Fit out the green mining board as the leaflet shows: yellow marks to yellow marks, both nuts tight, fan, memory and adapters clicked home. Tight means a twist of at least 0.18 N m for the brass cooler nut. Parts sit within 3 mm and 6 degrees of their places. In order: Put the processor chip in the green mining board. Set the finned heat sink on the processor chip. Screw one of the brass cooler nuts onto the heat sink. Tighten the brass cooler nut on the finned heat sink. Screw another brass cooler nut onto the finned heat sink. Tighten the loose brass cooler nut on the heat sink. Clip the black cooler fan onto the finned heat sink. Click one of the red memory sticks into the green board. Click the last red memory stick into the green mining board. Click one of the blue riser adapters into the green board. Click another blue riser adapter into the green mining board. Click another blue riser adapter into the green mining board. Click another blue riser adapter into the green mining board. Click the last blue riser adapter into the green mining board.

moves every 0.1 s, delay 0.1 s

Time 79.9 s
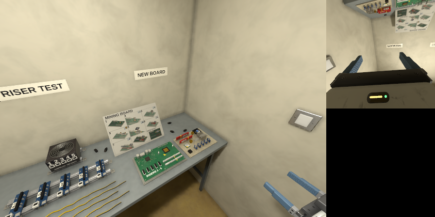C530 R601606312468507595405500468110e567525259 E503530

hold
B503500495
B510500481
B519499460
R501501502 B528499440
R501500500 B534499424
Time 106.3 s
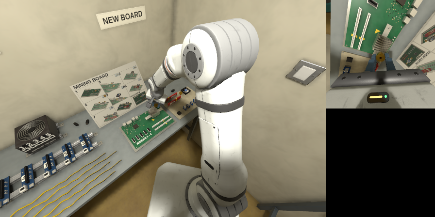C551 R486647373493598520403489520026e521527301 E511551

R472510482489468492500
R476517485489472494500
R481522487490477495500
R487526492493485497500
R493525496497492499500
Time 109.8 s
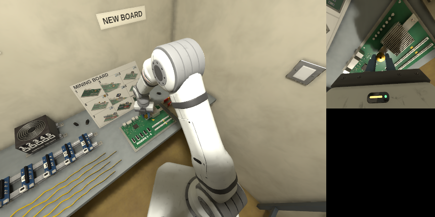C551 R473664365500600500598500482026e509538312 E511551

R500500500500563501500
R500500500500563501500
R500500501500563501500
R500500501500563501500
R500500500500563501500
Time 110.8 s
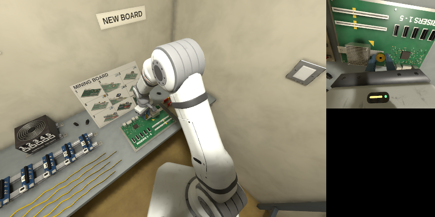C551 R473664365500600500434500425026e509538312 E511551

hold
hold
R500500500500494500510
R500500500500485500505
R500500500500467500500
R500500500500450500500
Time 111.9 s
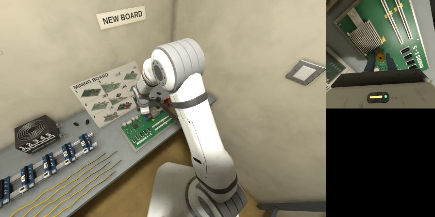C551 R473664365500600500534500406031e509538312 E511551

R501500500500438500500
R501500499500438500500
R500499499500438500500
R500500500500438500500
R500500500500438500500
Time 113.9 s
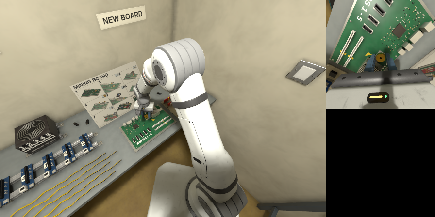C551 R473664365500600500400500491031e509538312 E511551

hold
R500499500500498500500
hold
hold
R500500500500506500491
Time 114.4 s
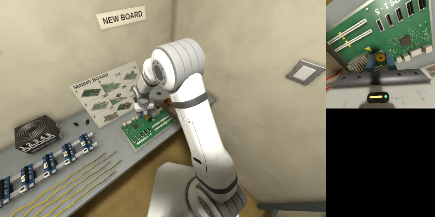C551 R473664365500600500405500468031e509538312 E511551

R500500500500515500500
R500500500500533500500
R501500500500550500500
R501500500500559500500
R500500499500562500500
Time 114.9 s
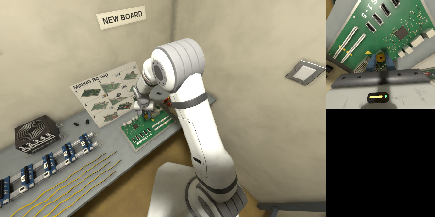C551 R473664365500600500402500520026e509538312 E511551

R500500499500562501500
R500500499500562501500
R500500499500562501500
R500500499500562500500
R500500499500562500500
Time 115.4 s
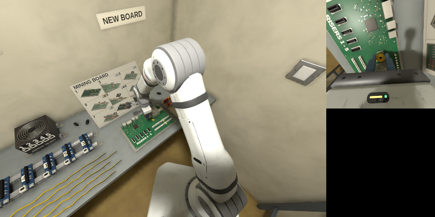C551 R473664365500600500473500596026e509538312 E511551

R500500499500562501500
R500500500500562501500
R499500500499562501500
R499500500499562500500
R499500500500562500500
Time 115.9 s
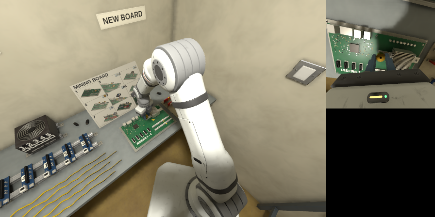C551 R473664365500600500572500569026e509538312 E511551

R499500500500562501500
R499500500500562501500
R499500500500562501500
R500500500500562501500
R500500500500562501500
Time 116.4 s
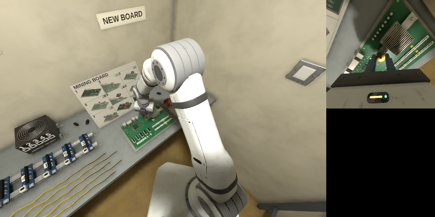C551 R473664365500600500595500468026e509538312 E511551

R500500500500562501500
R500500501500562500500
R500500501500562500500
R500500501500562500500
R500500500500562501500
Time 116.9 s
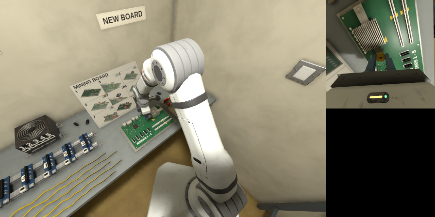C551 R473664365500600500516500401026e508538312 E511551

R500500500500562501500
R501500500500558500500
R500500500500538500500
R500500500500516500500
hold
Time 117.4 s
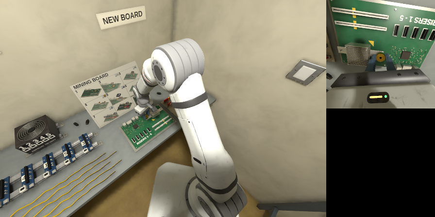C551 R473664365500600500436500423026e509538312 E511551

hold
R500500500500494500510
R500500500500485500505
R500500500500467500500
R500500499500450500500
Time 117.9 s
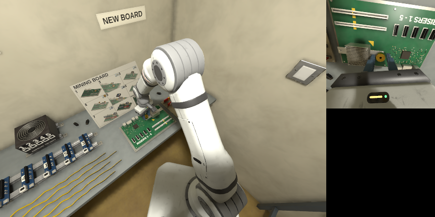C551 R473664365500600500441500420036e509538312 E511551

R500500499500440500500
R500500499500438500500
R500499500500438499500
R500499500500438499500
R500500500500438500500
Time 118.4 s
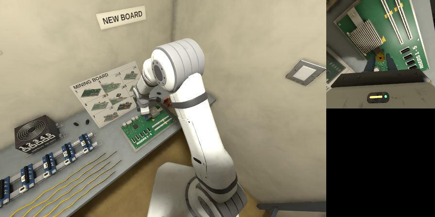C551 R473664365500600500544500410031e508538312 E511551

R501500499500438500500
R501500499500438500500
R500500500500438500500
R500500500500438500500
R500500500500438500500
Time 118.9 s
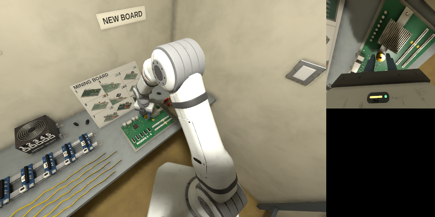C551 R473664365500600500600500498031e509538312 E511551

R501499500501438500500
R501500500501438500500
R501500500500438499500
R500500500500438499500
R499500501500438500500
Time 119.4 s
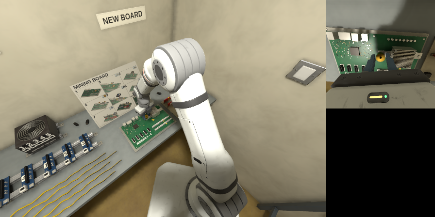C551 R473664365500600500558500582031e509538312 E511551

R500500500500438500500
R500500500500439500500
R500499500501438500500
R500499501501438500500
R500500500501438500500
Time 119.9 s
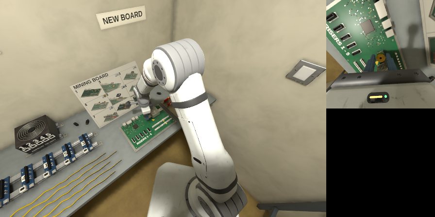C551 R473664365500600500445500584031e509538312 E511551

R500500500500438499500
R500500500500438499500
R499500500500438500500
R499500500500442500500
R500500500500462500500
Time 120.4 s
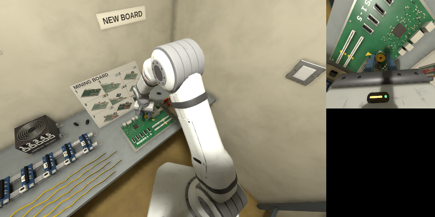C551 R473664365500600500400500491031e509538312 E511551

hold
hold
hold
R500499500500506500491
R500499500500515500500
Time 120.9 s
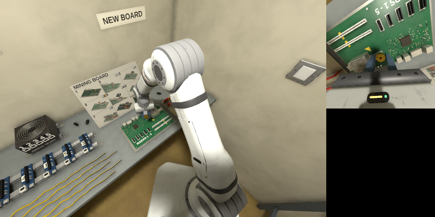C551 R473664365500600500405500468031e509538312 E511551

R500500500500533500500
R500500500500550500500
R501500500500559500500
R501500500500562500500
R500500500500562500500
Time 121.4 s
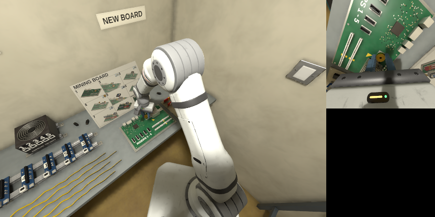C551 R473664365500600500409500541026e509538312 E511551

R500500500500562501500
R500500499500562501500
R500500499500562500500
R500500499500562500500
R500500499500562500500
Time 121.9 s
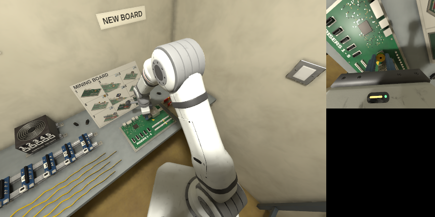C551 R473664365500600500483500599026e509538312 E511551

R500500500500562501500
R500500500500562501500
R500500500500562500500
R500500500499562500500
R499500500499562501500
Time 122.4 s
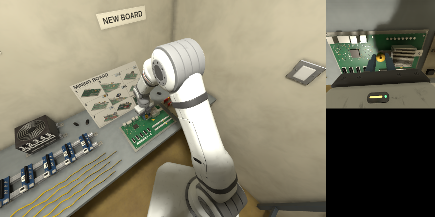C551 R473664365500600501579500561026e509538312 E511551

R499500500500562501500
R499500500500562501500
R500500500500562500500
R500500500500562501500
R500500500500562501500
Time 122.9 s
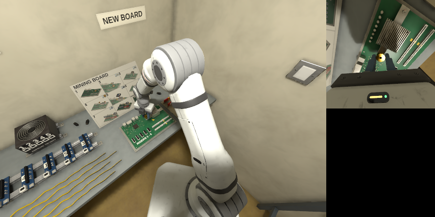C551 R473664365500600500591500458026e509538312 E511551

R500500500500562500500
R500500500500562500500
R500500500500562500500
R500500500500562500500
R500500500500562501500
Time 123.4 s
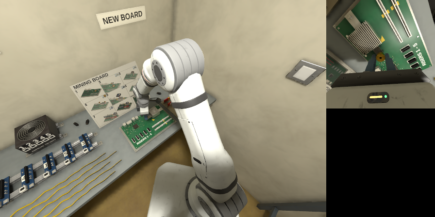C551 R473664365500600500505500400026e508538312 E511551

R500500500500558501500
R500500500500538500500
R500500500500516500500
hold
hold
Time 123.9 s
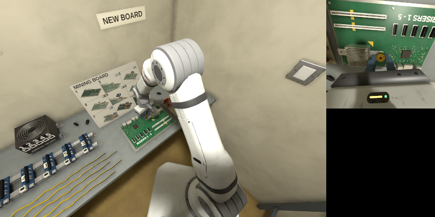C551 R473664365500600500434500425026e508538312 E511551

R500500500500495500510
R500500500500486500505
R499500500500468500500
R499500500500450500500
R500500500500441500500
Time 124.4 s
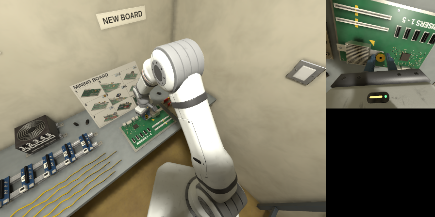C551 R472664365500600500459500409031e508538312 E511551

R500500500500439500500
R500500500500438500500
R500500499500438500500
R501500499501438500500
R501499499501438500500
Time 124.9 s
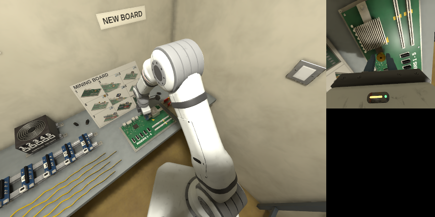C551 R473664365500600500561500421031e509538312 E511551

R500499500500438499500
R500500500500438499500
R500501500500438500500
R501500500500438500500
R501499500501438500500
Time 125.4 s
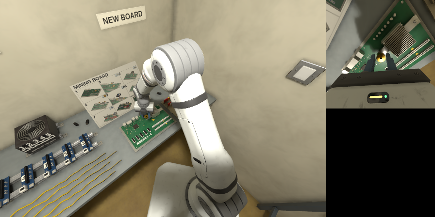C551 R473664365500600500600500507031e509538312 E511551

R500500500501438500500
R500500500500438500500
R500500500500438499500
R500500501501438499500
R500500500501438500500
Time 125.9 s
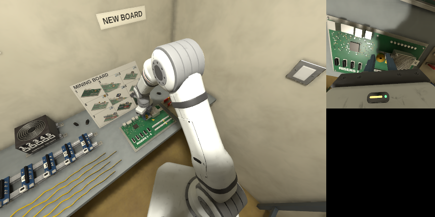C551 R473664365500600500540500592031e509538312 E511551

R500499500500438500500
R501499500500438500500
R500500501501438500500
R500500500501438500500
R500500500501438499500
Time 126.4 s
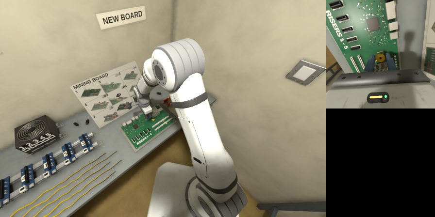C551 R473664365499600500438500578031e509538312 E511551

R500500500500438499500
R499500500500438500500
R499500500500442500500
R500499500500462500500
hold
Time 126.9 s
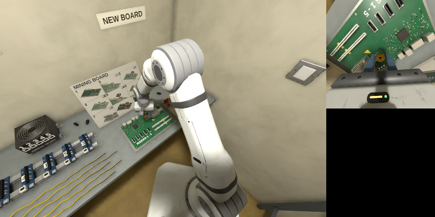C551 R473664365500600500402500483031e509538312 E511551

hold
hold
R500500500500506500469
R500500500500515500500
R500500500500533500500
